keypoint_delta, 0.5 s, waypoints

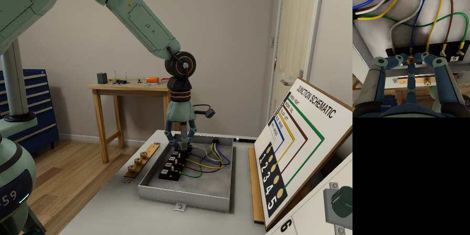R 10 305 645, 0 100 0, -78 0 -62, 17, tips 0 -17 145, 15 7 146, -13 8 146. Base. Camera 343, -1 31 95, 100 3 0

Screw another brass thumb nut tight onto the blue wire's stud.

R500500500490500489510500511t500505498i493498497m504495498 B500500500
